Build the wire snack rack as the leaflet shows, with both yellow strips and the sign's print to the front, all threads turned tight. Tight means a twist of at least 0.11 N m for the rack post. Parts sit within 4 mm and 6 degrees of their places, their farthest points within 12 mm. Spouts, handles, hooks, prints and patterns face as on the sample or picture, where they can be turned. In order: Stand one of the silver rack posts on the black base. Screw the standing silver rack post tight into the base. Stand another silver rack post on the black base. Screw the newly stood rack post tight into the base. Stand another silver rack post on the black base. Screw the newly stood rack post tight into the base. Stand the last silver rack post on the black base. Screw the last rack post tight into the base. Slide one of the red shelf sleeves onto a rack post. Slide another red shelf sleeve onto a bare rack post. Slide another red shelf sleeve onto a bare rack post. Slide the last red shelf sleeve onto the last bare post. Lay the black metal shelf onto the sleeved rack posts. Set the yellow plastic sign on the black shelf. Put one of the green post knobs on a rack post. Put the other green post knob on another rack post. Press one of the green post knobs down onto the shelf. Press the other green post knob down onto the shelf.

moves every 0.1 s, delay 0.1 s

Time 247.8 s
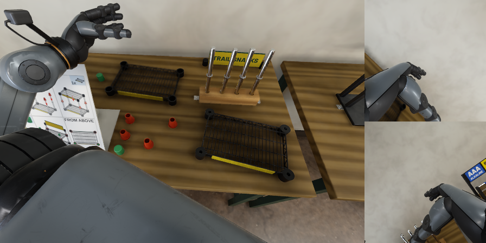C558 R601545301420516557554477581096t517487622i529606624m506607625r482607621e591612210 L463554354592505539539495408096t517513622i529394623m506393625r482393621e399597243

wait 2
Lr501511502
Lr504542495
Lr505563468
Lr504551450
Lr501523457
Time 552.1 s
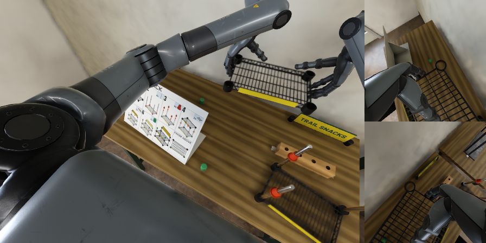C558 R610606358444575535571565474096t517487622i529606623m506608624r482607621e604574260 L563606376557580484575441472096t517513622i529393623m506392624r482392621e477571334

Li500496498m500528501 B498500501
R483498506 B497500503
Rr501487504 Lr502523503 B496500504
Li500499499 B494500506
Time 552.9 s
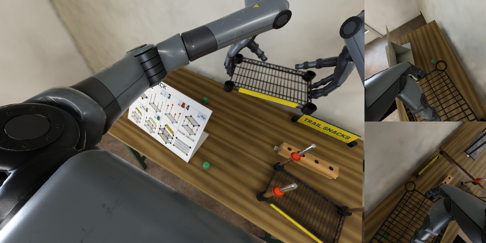C558 R610606358444575535571565473096t517487622i529607623m506609624r482608621e603574260 L563606376557580484575441472096t517513622i529395624m506394624r482394621e477571334

Ri499491503 B490500509
Ri499490503 Li500498499m500525502 B490500510
Ri499489503m500475501 Li500497499r502519503 B490500510
Ri499488503 B490500510
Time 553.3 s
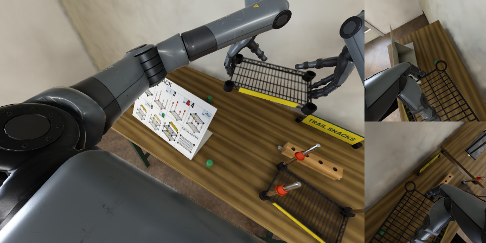C558 R610606358444575535571565473096t517487622i529606623m506608624r482607621e603574260 L563606376557580484575441472096t517513622i529395624m506394624r482394621e477571334

Ri499487503m500475501r501485502 Lm500525502r502519504 B489500510
Ri499487503 Lm500525502r502519504 B489500510
R482499506i499486503m500476502r501487502 Li500501500 B490500509
B491500509
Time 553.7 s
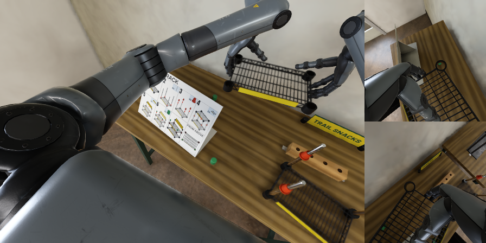C558 R610606358444575535571565473096t517487622i529604624m506606624r482605621e603574260 L563606376557580484575441472096t517513622i529393623m506392625r482392621e476571333

Rm500477502 Lm500526501 B491500509
Rr501489503 B491500508
Rm500478502 B492500507
B493500506
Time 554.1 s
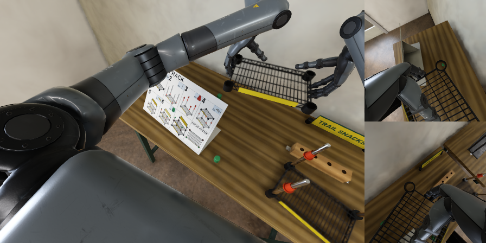C558 R610606358444575535571565473096t517487622i529604624m506606624r482605621e603574260 L563606376557580484576441472096t517513622i529395624m506393625r482393621e476571333

Rr501489503 B495500505
Rm500478502r501490502 B496500504
B497500503
hold
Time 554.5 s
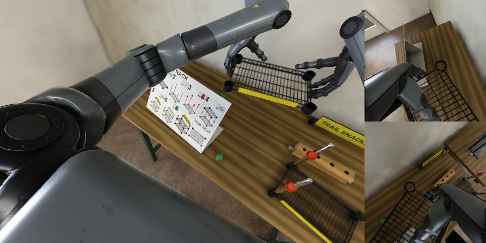C558 R610606358444575535571565473096t517487622i529604624m506606624r482606621e603574260 L563606376557580484576441472096t517513622i529395624m506393625r482393621e477571334

B498500502
B493500506
Rm500479503r501491503 Li500498499r502520503 B486500513
B485500515
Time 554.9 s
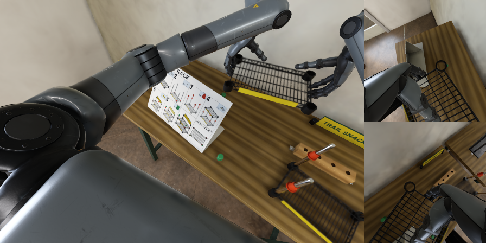C558 R610606357444575535570565473096t517487622i529604624m506606624r482606621e602574259 L563606376557581484576441472096t517513622i529395624m506393625r482393621e475571332

B492500507
Rr501490502 B497500493
B497500476
R489504510 L521503495 B494500461
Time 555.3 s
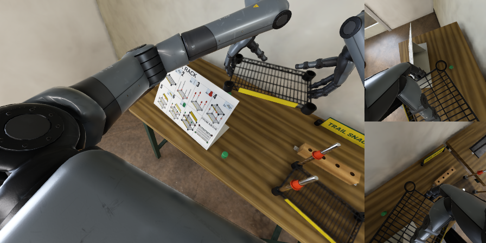C558 R611605358444575535571565473096t517487622i529605623m506608625r482607621e606574262 L564605376558580484575440472096t517513622i529395624m506393625r482393621e479571335

R489501505m500478502 L521500490 B492500449
R486497500504499506500 B490501440
R482495498 L514494484499500494500m500524500 B488501433
B487501428
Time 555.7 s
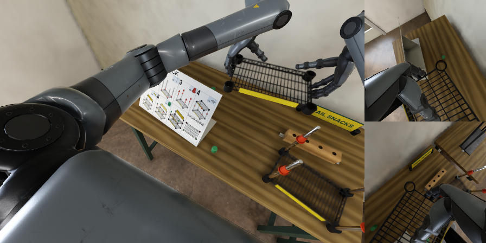C558 R610606357444575535571566473096t517487622i529605623m506607625r482607621e603574255 L563606376557580483576441472096t517513622i529395624m506393625r482394621e479571333

Li500497498 B487501426
Lm500524501 B487501425
Li500497498 B487501426
Li500496498r502519504 B488501431
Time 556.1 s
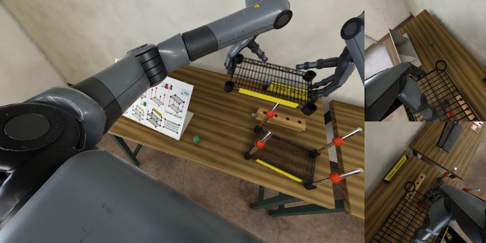C558 R610606357444575536571565473096t517487622i529605623m506607625r482607621e605574256 L563606376557580483576441472096t517513622i529394624m506394624r482394621e480571333

Lm500523502 B489501438
Li500496498 B490501447
Li500496498 B492500458
R479499508 Li500496498 B495500472
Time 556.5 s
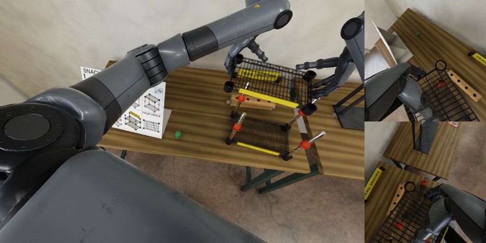C558 R610606358444575536570566473096t517487622i529605623m506607625r482607621e603574260 L563606376557581483576441472096t517513622i529393623m506393624r482393621e477571334

Rm500478501 L511500495i500496498 B497500485
R480500511 L511500496i500496497
Lr502520503
Rm500478502 Li501495497
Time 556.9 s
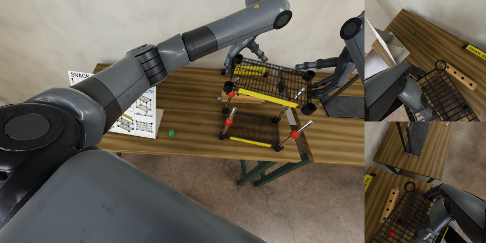C558 R610606358444575536571566473096t517487622i529605623m506607624r482607621e603574260 L563606376557581483576441472096t517513622i529393623m506392624r482392621e477571334

R482498505 Lm500525502
Rr501491502 Li500499500
Li500502501
hold
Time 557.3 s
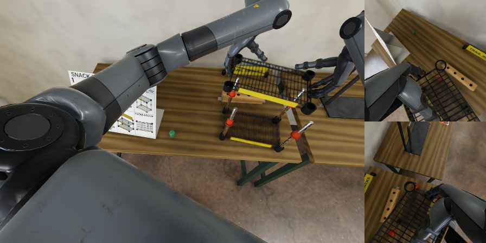C558 R610606358444575535571566473096t517487622i529605623m506607624r482607621e603574260 L563606376557580483575441472096t517513622i529392623m506392624r482393621e477571334

hold
R485501506503497506500 L515501489499497494500r502520504
R488503505503495506500 L518503485499495494500
R492505504502493506500 L521505482498494494500
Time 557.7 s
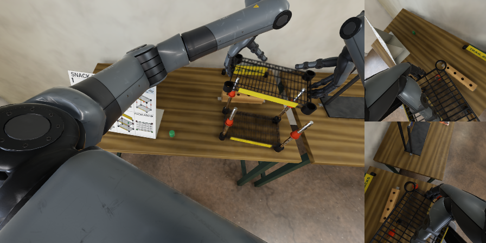C558 R611606358443575534571566474096t517487622i529605623m506607624r482607621e604574260 L564607375557580485576441473096t517513622i529393623m506392624r482392621e477572333

R495507504502492505500 L524506480498493494500i500502501r502521504
R495508505503491505500 L524507480499493494500
R493507506503492506500 L522506481499493494500m500526502
R489505505502494506500r501492502 L520504484499494493500
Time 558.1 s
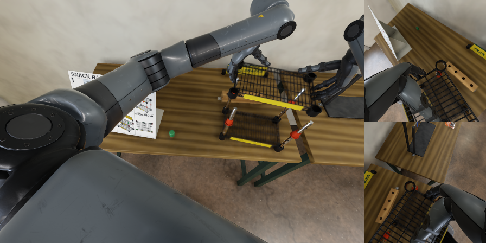C558 R615609357441575529573565481096t517487622i529605623m506607624r482606621e604573260 L567610371558581490578441479096t517513622i529393623m506392624r482392621e479574332

R486503505502496506500 L517502487499496493500
R483501505502497506500 L516500490r502522504
hold
R481500506502498506500
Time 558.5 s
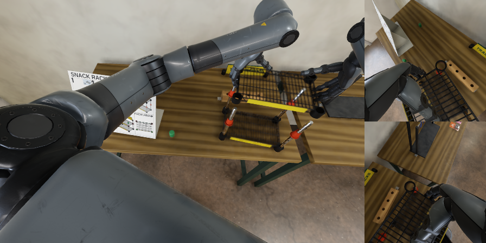C558 R617611357439575526574566484096t517487622i529605623m506607624r482607621e604572261 L568612369559581493579441483096t517513622i529393623m506392624r482392621e480575331

Rm500478503 Li500502501
R481500505
Lr502523504
R482501504 L514498491m500527502
R483505499502498506500 L516503486499498494500
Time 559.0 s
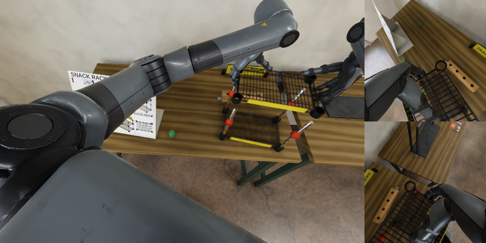C558 R617611357439575526574565484096t517487622i529606623m506608624r482607621e604572261 L568612368559581493579441483096t517513622i529394623m506392624r482392621e480575331

R484511495m500477502 L517509482
R484516496502498506500 L517513482
R483518499 L516515486
R482518503 L515515491
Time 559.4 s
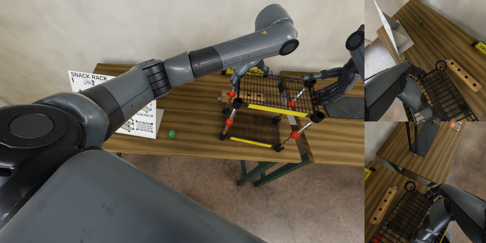C558 R618616354439575526574565485096t517487622i529606623m506608624r482607621e605576257 L569617365558581493579441484096t517513622i529394623m506393624r482393621e479579330

R481515505 L513513494
R480509506 L513507494
Rm500477502
hold
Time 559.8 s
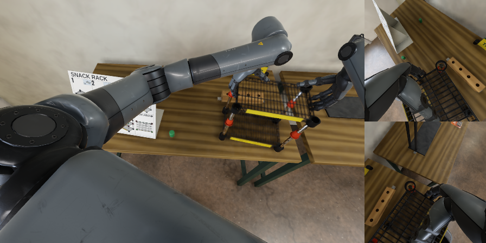C558 R618621353439575525574565485096t517487622i529606623m506608624r482607621e604578257 L569622364559581493579441484096t517513622i529394624m506393625r482393621e479581328

Rm500476502
hold
L514497493499499493500m500526502
R481502505r501492503 L514498493
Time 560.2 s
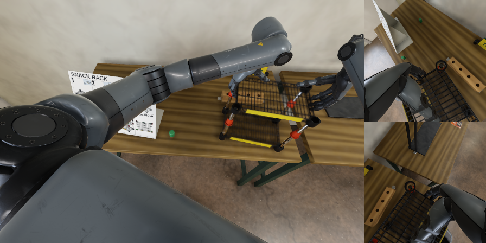C558 R618621353439575526574565485096t517487622i529606623m506608624r482607621e604578257 L569622364558581493579441484096t517513622i529394624m506393625r482393621e479581329

R481510505 L514506494
R482519505 L515516493
R482527505r501491502 L515524493
R482531506 L515528494
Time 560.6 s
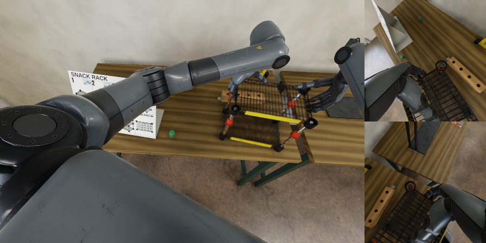C558 R618625353439575525574565485096t517487622i529606623m506608624r482607622e604579257 L569626364559581493579441484096t517513622i529394624m506393625r482393621e479582328

R481533506 L514529494e502509494
R481531505 L513528493
R481525505m500476502 L513522494i500501500
R481520505 L514516493i500499500m500525501r502522503
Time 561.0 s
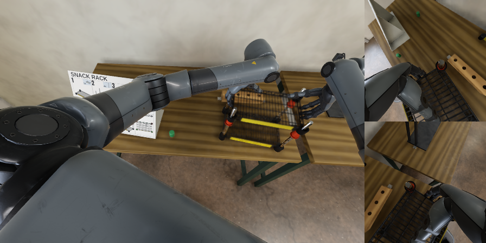C558 R618638353439575525574565485096t517487622i529605623m506608624r482607621e601582257 L569639364559580493579441485096t517513622i529395624m506393625r482393621e479586326

R482515505502499506500 L515511493i500499500
R481513505 L515509493m500524501
R481508505m500476502r501492501 L515504493m500523501
L515501493499499494500i500499500r502520503
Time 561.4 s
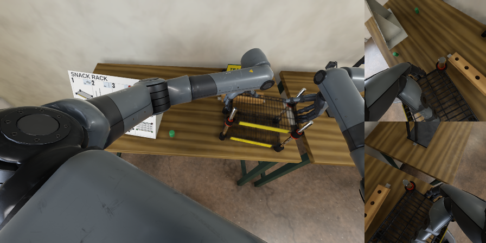C558 R618645353439575525574565486096t517487622i529606623m506607624r482607621e599584258 L569646364559580493579441484096t517513622i529395624m506395625r482395621e479588324

Lr502519503
Lm500521502r502518503
Lm500520502
R484500506r501493502 L514500493r502517503
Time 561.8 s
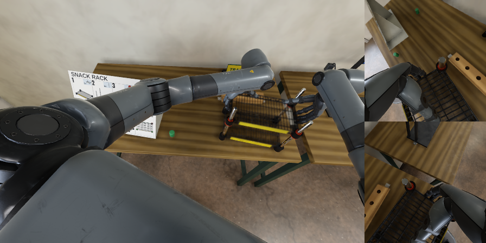C558 R618646353439575525574565486096t517487622i529605623m506607624r482606621e599584259 L569646365558581493580442485096t517513622i529395624m506395625r482395621e480587325

R492500502 L505501494m500520502
R501499498 L495500495m500519502
R510491495r500496502 L486493496r501514503
R516478491i499490502m500484500r500502500 L481484499500499496500t500497501i500503501m500506500r500504500
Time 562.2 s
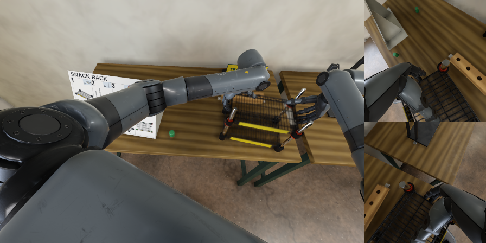C558 R620646352437573525573567487093t517487622i528597626m506598626r483600623e599584258 L566646364561579493578439485096t517513622i529395624m506403627r483403623e476589324

R516463485i500500501m500492500r499506499e518490485 L477475508504503500500t500492502i499509501m500493499r499492498e476494510
R514455478i501511498m500510500r499506498e523491477 L476474519509508504500t500489502i499511501m500487498r499488497
R513456472501500501500i501514497m500519499 L476486530513514509500t500489500i499510499m500490498r499491498
R514460467m500518498 L475501538515518512500t499489500i499509499m500495499
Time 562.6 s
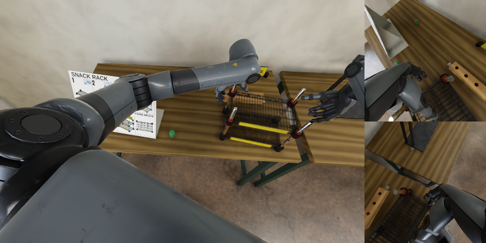C558 R628628344435571527571569488094t517487622i528599626m506596626r482606621e609581249 L556637372556583496578446468083t517502624i528408625m506398625r482397621e466586330

R514462464500499501500i501507498m500511498 L473508543515520514500t499490500i499510500
R513461464501499501500 L473508543514521514500t500488500i499512500
R512460463503498501500 L472508542513522514500t500489500i499512500
R512461460506498500500 L472508541511523514500t500490500i500505500e491488507
